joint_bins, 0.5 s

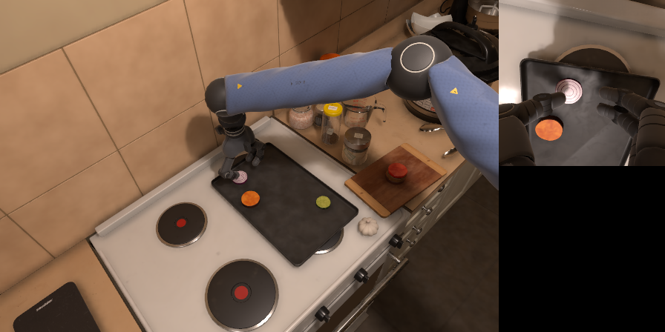R joints 109 14 -128 62 -71 29 -136, 989 -183 946, 0 -6 -100, 5 -100 6, 51, tips 0 -38 162, 15 37 163, -15 36 163. Torso joints 651. Base. Camera 371 253 1836, 52 -39 -76, -68 -73 -10

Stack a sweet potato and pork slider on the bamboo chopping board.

125 128 132 128 133 129 127 77 128 130 130 128 125 127 128 125 127 128 128 128 128
